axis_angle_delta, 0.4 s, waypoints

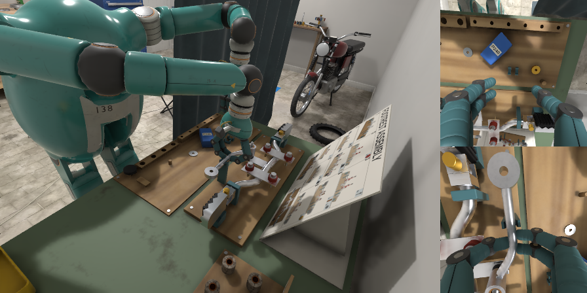R 514 81 921, -5 -6 -100, -100 5 5, 6, tips 0 -13 129, 12 10 130, -12 9 129. L 411 264 993, 1 0 -100, -1 100 0, 60, tips 0 39 148, 12 -38 149, -12 -38 149. Base. Camera 762 -406 1346, -41 71 -57, 83 55 9

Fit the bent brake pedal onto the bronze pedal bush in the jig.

right position: 0.0 0.0 0.1; rotation: -0.57 -0.77 -0.28 0.1; gripper: 0.0; thumb: 0.0 2.1 -1.4; index: 0.0 -1.9 -1.2; middle: 0.0 -1.8 -1.2
left position: 0.0 0.0 0.0; gripper: 12.6; thumb: 0.0 3.6 -0.3; index: 0.0 -3.6 -0.2; middle: 0.0 -3.6 -0.2
base: 0.0 0.0 0.0
